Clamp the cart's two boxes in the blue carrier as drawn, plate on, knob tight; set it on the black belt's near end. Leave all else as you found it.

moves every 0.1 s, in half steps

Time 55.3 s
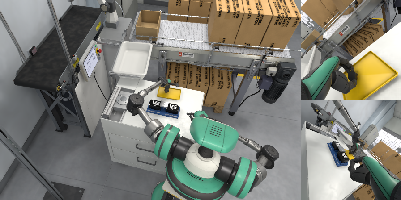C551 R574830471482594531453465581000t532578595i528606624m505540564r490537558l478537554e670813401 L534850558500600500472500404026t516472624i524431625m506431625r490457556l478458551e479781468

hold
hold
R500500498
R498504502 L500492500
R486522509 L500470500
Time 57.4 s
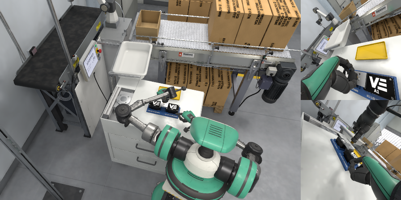C551 R559850485482594530453465581000t532578595i528606624m505540564r490537558l478537554e654822410 L528830516500600500543500410026t516472624i524431625m506431625r490457555l478458551e463785452

L500504498
L500500498500500500500
hold
hold
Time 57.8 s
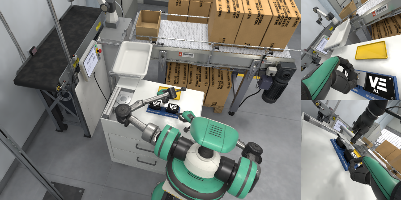C551 R559850485482594530453465581000t532578595i528606624m505540564r490537558l478537554e654822410 L528830516500600500543500410026t516472624i524431625m506431625r490457555l478458551e463786452

R500500500 L500504498
L501510496
L501512496
L500510498
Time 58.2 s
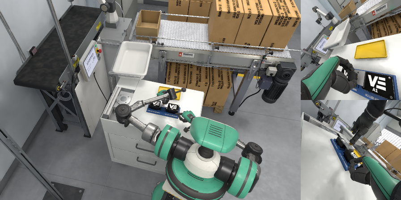C551 R559850485482594530453465581000t532578595i528606624m505540564r490537558l478537554e654822410 L528832515500600500543500410026t516472624i524431625m506431625r490457555l478458551e463786452

L500510500
L500510500500502500500
L500508498500510500500
L500504498500520500500
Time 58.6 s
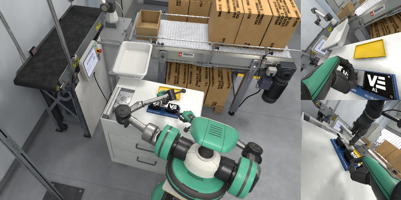C551 R559850485482594530453465581000t532578595i528606624m505540564r490537558l478537554e654822410 L528833515500600501539501408026t516472624i524431625m506431625r490457555l478458551e462786451

L500504498498530500500
L500504498498534500500
L500504498500528500500
L500504498500520500500
